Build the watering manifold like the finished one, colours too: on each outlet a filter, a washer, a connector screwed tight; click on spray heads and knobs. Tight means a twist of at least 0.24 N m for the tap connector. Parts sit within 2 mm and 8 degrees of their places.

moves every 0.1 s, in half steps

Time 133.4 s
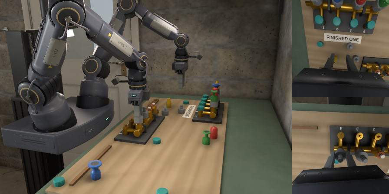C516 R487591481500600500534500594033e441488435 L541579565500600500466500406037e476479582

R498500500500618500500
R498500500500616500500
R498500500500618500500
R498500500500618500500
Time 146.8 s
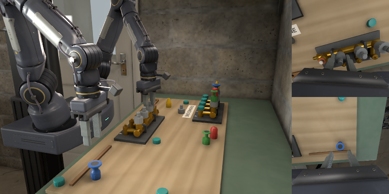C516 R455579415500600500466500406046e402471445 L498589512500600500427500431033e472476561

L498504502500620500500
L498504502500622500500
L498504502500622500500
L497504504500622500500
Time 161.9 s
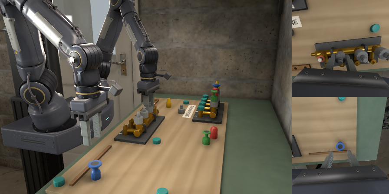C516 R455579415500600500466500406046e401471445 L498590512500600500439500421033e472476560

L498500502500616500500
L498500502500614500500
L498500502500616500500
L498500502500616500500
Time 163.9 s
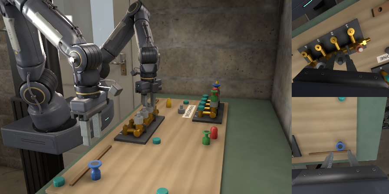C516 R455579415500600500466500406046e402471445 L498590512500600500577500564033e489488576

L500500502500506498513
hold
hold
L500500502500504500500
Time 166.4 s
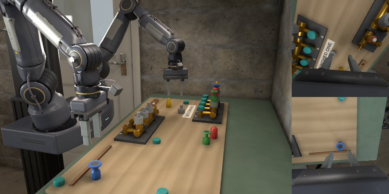C516 R455579415500600500466500406046e401471445 L532584545500600500401500489050e479481583

L534520537500414500500e519512497
L529518530500428500500
L522518522500446500500
L513516517502462498500
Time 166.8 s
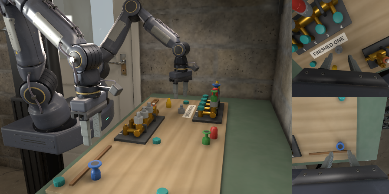C516 R455579415500600500466500406046e401471445 L538589551500600499421499439050e483484582

L506516509502476498500
L502512502500488500500
L498510502
L498506502
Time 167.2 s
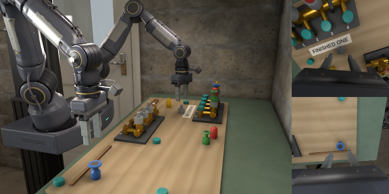C516 R455579415500600500466500406046e401471445 L540592552500600500429500430050e485485581

hold
hold
hold
L496510499
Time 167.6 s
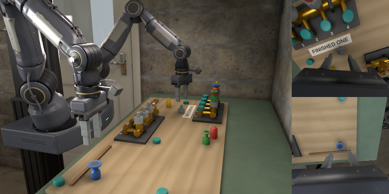C516 R455579415500600500466500406046e401471445 L540592552500600500429500430050e485485581

L496522499
L498540500
L498552500
L498552500
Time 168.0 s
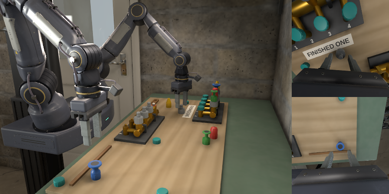C516 R455579415500600500466500406046e401471445 L539602552500600500429500430050e489488579

L498542500
L498528502
L498512502
L498504502
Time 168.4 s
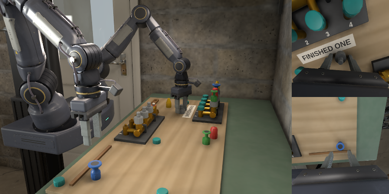C516 R455579415500600500466500406046e401471445 L539607552500600500429500430050e493491578

hold
hold
L498484500
L498466500
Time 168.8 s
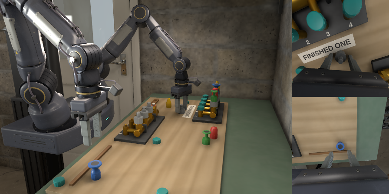C516 R455579415500600500466500406046e401471445 L539605552500600500429500430050e492491578

L498452500
L498444500
L498450500
L500462500
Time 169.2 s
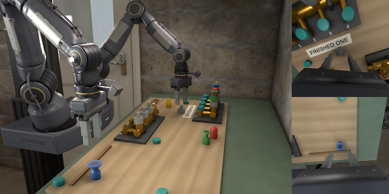C516 R455579415500600500466500406046e401471445 L539595552500600500429500430050e486486580

L500474502
L498482502
L498490500
hold
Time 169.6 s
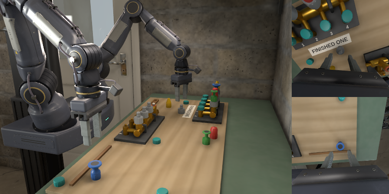C516 R455579415500600500466500406046e401471445 L539592552500600500429500430050e484485581

hold
hold
L500510500
L500524498
L500540498
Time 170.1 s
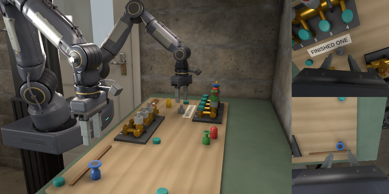C516 R455579415500600500466500406046e401471445 L539594552500600500429500430050e486486580

L500552500
L500552500
L500546500
L498530502
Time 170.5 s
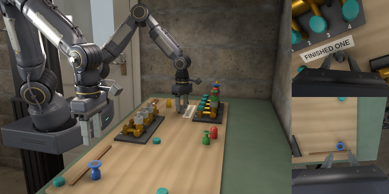C516 R455579415500600500466500406046e401471445 L540605551500600500429500430050e492491578

L498514502
hold
hold
hold
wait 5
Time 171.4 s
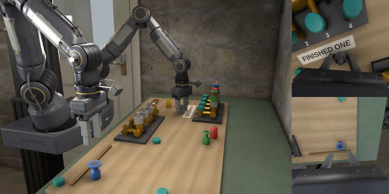C516 R455579415500600500466500406046e401471445 L540607552500600500429500430050e493491578

L498484500
L498468500
L498452500
L498446502
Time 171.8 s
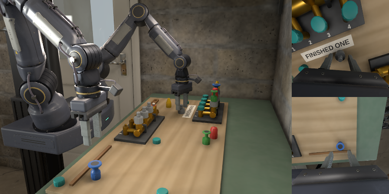C516 R455579415500600500466500406046e401471445 L540601551500600500429500430050e490489579

L498452502
L500462502
L500474500
L498482500
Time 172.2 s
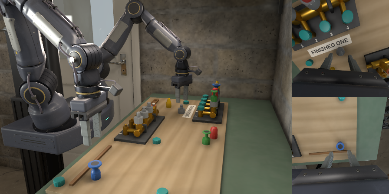C516 R455579415500600500466500406046e401471445 L540593552500600500429500430050e485485580

L498490500
hold
hold
hold
L498510502
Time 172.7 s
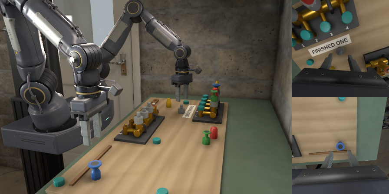C516 R455579415500600500466500406046e401471445 L540592551500600500429500430050e485485580

L498524502
L498542502
L498552502
L498552502
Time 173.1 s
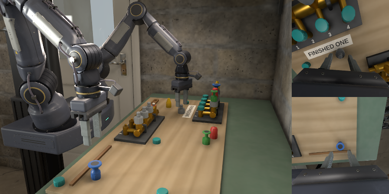C516 R455579415500600500466500406046e401471445 L540600552500600500429500430050e489488579

L498546502
L500528502
L500514500
L498504500
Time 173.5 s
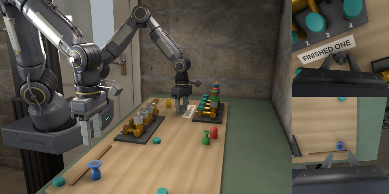C516 R455579415500600500466500406046e401471445 L540607552500600500429500430050e493491578

hold
hold
L498482500
L498466500
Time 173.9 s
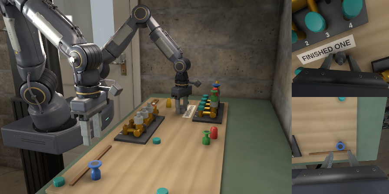C516 R455579415500600500466500406046e401471445 L540606552500600500429500430050e492491578

L498452500
L500446502
L500452502
L498460502
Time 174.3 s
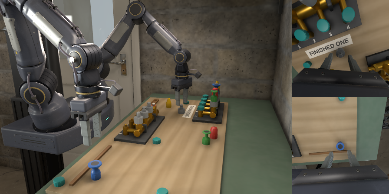C516 R455579415500600500466500406046e401471445 L540596552500600500429500430050e487486579

L498474500
L498484500
L498490500
hold
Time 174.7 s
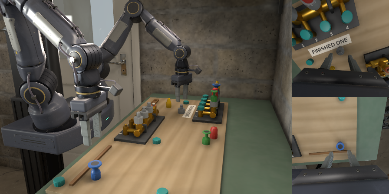C516 R455579415500600500466500406046e401471445 L540592552500600500429500430050e485485580

hold
hold
L500510502
L500524500
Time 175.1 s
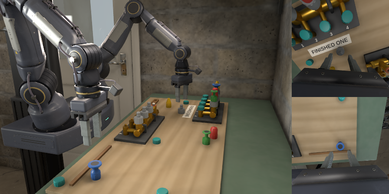C516 R455579415500600500466500406046e401471445 L540593552500600500429500430050e485485580

L498542500
L498552500
L498554502
L500546502
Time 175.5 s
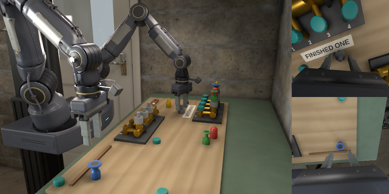C516 R455579415500600500466500406046e401471445 L540604552500600500429500430050e491489578

L500530502
L500514500498500498500
hold
hold
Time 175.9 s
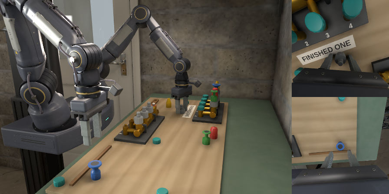C516 R455579415500600500466500406046e401471445 L540608552500600500429500430050e493491577

hold
hold
L498484502
L498466502
L498452500
